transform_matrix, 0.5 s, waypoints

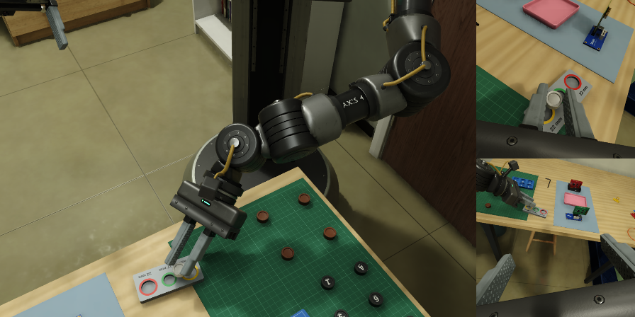R 455 -380 267, 73 46 -50, 67 -64 39, 110. L 705 -99 43, 72 -40 -57, -50 -87 -1, 21. Camera 1082 33 731, -66 -7 -75, -10 99 0
right matrix: 0.138 0.666 0.733 0.455 0.619 -0.636 0.461 -0.380 0.773 0.390 -0.500 0.267; gripper: 0.110
left matrix: 0.492 -0.496 0.716 0.705 -0.288 -0.868 -0.404 -0.099 0.822 -0.007 -0.570 0.043; gripper: 0.021

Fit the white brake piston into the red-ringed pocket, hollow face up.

right matrix: 0.138 0.666 0.733 0.455 0.619 -0.636 0.461 -0.380 0.774 0.390 -0.500 0.267
left matrix: 0.491 -0.495 0.717 0.729 -0.288 -0.869 -0.403 -0.145 0.822 -0.009 -0.569 0.036; gripper: 0.000
